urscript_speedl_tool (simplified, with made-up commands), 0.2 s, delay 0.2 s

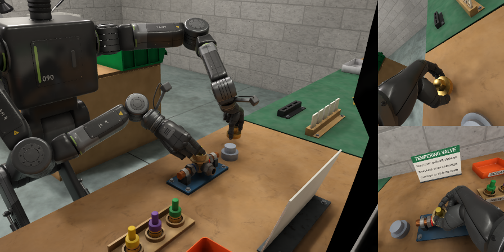R 39 463 880, 66 67 34, 46 0 -89, 15, tips 15 26 124, 15 68 125, 6 44 75, -10 40 66, -22 39 59. L 182 516 1115, 0 100 0, -46 0 -89, 46, tips 15 -14 124, 24 -74 125, 6 -75 126, -10 -43 56, -22 -42 51. Base. Camera 563, 1 40 91, 100 -2 0

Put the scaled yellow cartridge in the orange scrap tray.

right: speedl(in_tool([0.000, 0.000, 0.000, 0.00, 0.00, 0.00]), a=5)
right: rq_move(232)
right: set_thumb([0.000, 0.007, 0.000])
right: set_index([0.001, -0.008, 0.000])
right: set_middle([0.000, 0.000, 0.000])
right: set_ring([0.000, 0.000, 0.000])
right: set_little([0.000, 0.000, 0.000])
left: speedl(in_tool([0.000, 0.000, 0.000, 0.00, 0.00, 0.00]), a=5)
left: rq_move(172)
left: set_thumb([0.000, 0.000, 0.000])
left: set_index([0.000, 0.000, 0.000])
left: set_middle([0.000, 0.000, 0.000])
left: set_ring([0.000, 0.000, 0.000])
left: set_little([0.000, 0.000, 0.000])
set_base([0.000, 0.000, 0.00])
